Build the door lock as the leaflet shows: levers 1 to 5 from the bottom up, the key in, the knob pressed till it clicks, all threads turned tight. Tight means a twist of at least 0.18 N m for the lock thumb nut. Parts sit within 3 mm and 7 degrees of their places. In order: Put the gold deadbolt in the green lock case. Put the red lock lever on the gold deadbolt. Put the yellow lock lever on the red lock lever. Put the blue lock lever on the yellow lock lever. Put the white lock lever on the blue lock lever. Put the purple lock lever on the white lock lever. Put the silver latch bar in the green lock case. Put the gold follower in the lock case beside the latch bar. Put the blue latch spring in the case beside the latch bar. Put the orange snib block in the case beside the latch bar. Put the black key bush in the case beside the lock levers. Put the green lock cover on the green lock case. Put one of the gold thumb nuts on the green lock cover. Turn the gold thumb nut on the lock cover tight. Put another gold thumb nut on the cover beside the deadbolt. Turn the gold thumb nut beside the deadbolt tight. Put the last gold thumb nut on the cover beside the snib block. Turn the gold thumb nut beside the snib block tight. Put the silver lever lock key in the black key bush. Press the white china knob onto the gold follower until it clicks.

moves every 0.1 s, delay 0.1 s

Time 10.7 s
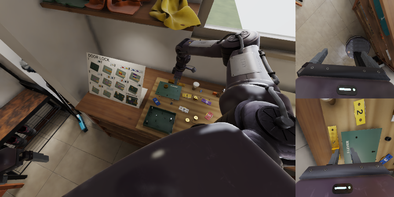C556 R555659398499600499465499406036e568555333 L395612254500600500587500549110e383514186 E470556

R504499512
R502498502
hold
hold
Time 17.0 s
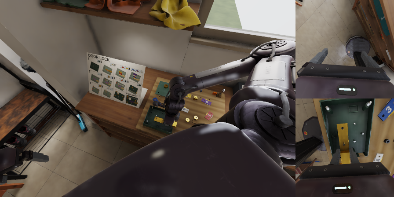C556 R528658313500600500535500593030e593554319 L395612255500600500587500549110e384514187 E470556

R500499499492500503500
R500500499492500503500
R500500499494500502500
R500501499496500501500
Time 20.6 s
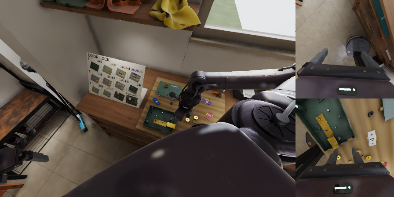C556 R550653318499600500577501564046e612552293 L395612255500600500587500549110e383514187 E470556

R543500510500537499500
R541500509500537500500
R542500508500537499500
R543499508500537499500e507501471
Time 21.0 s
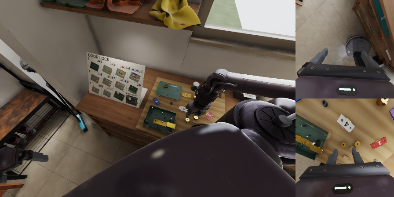C556 R569653322500600500599500512046e618552277 L395612255500600500587500549110e383514187 E470556

R544500508500536500500e504503474
R545502509500537500500e503504478
R545504510500536499500e502504485
R545510510500534499500e501504491
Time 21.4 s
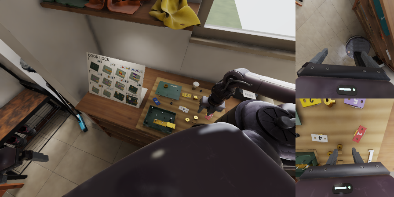C556 R589654326500600500590500456046e619554267 L395612255500600500587500549110e383514187 E470556

R542516509500531500500
R528519506501523500500
R513518502501513499500
R505510500500506499500
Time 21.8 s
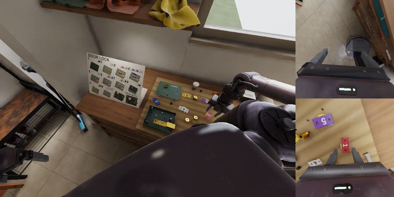C556 R602663329500600500569500427046e618556267 L395612255500600500587500549110e383514187 E470556

hold
hold
hold
hold
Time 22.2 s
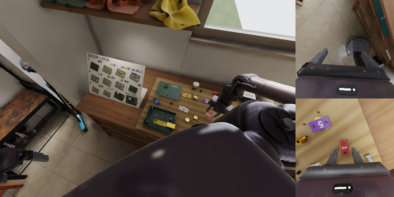C556 R602663329500600500568500426046e618556268 L395612255500600500587500549110e383514187 E470556

hold
R499499499
hold
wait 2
R499510499500499500500
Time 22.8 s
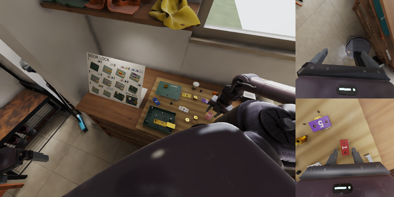C556 R602663329500600500568500426046e618556268 L395612255500600500587500549110e383514187 E470556

R498519499e499504509
R498517500501499500500
R499510500501499500477
R500504499
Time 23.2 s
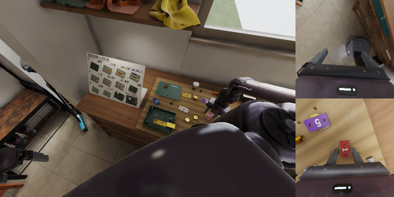C556 R601670329500600500569500427046e618557271 L395612255500600500587500549110e383514187 E470556

hold
hold
hold
hold
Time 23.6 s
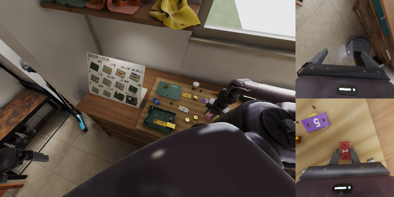C556 R601671329500600500569500428033e618557272 L395612255500600500587500549110e383514187 E470556

R499498499
R497490498500496500500
R493481497500491500500
R481474495500484500500
R468473494500478500500e501496496
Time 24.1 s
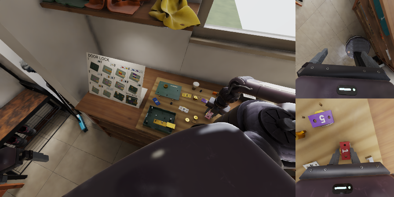C556 R597663328500600500578500438033e618555269 L395612255500600500587500549110e383514187 E470556

R458478493500473500500e500498504
R453485492500469500500e499497513
R452491491500467500500e497498520
R452495491500466500500e495499527
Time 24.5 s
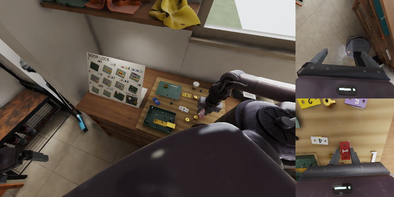C556 R577657326500600500598500479033e618554274 L395612255500600500587500549110e383514187 E470556

R453498492500465500500e492499534
R453498492500465500500e490499538
R453498492500466501500e486499540
R453499492500466501500
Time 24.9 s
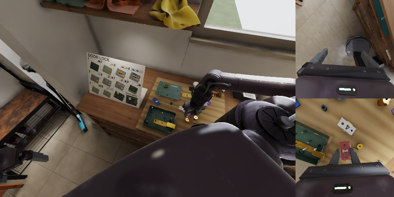C556 R556656323500600500595500533033e614553290 L395612255500600500587500549110e383514187 E470556

R452499491500465500500
R452499491500466500500
R451499491500468500500
R451500491500470500500
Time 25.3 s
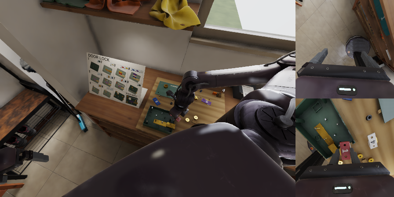C556 R535656320500600500565500576033e600553312 L395612255500600500587500549110e383514187 E470556

R453501491500474501500e451499542
R457503492499478501500e453499535
R473509495500486500500
R489514497500494500500
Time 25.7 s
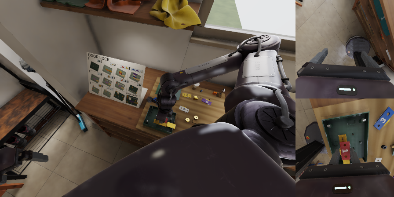C556 R518658317501600500537500593033e582554328 L395612255500600500587500549110e384514186 E470556

R499510499500498501500
hold
hold
hold
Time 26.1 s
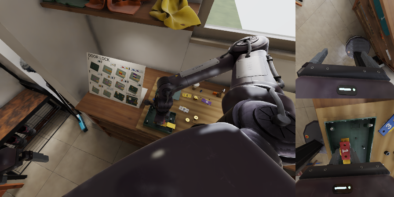C556 R517661317500600500535500594033e580555328 L395612255500600500587500549110e383514186 E470556

hold
hold
hold
R501499500
hold
